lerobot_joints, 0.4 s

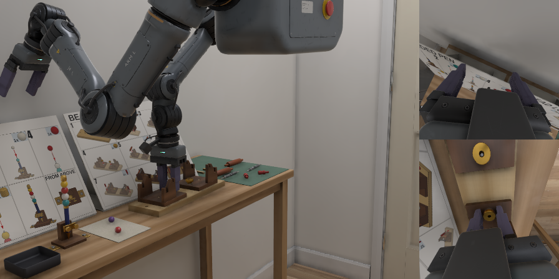R joints 79 3 -126 89 -53 -11 -103, 369 -12 46, 0 0 -100, -99 -16 0, 31. L joints 29 13 -11 104 6 -104 16, 614 291 344, 48 21 -85, 26 -96 -8, 94. Torso joints 626. Base. Camera -584 1007 464, 61 -77 -20, -79 -61 -2
{"right_j1.pos": 79.1, "right_j2.pos": 2.9, "right_j3.pos": -126.1, "right_j4.pos": 89.4, "right_j5.pos": -53.3, "right_j6.pos": -10.6, "right_j7.pos": -102.6, "right_grip.pos": 33, "left_j1.pos": 29.1, "left_j2.pos": 13.4, "left_j3.pos": -10.7, "left_j4.pos": 104.4, "left_j5.pos": 5.7, "left_j6.pos": -103.9, "left_j7.pos": 16.1, "left_grip.pos": 100, "t1.pos": 625.6, "forward.pos": 0.0, "left.pos": 0.0, "turn_left.pos": 0.0}

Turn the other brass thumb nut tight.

{"right_j1.pos": 82.0, "right_j2.pos": 0.8, "right_j3.pos": -130.4, "right_j4.pos": 90.2, "right_j5.pos": -49.6, "right_j6.pos": -8.4, "right_j7.pos": -149.0, "right_grip.pos": 33, "left_j1.pos": 29.2, "left_j2.pos": 13.4, "left_j3.pos": -10.7, "left_j4.pos": 104.3, "left_j5.pos": 5.7, "left_j6.pos": -104.0, "left_j7.pos": 16.1, "left_grip.pos": 100, "t1.pos": 625.3, "forward.pos": 0.1, "left.pos": 0.0, "turn_left.pos": 0.0}
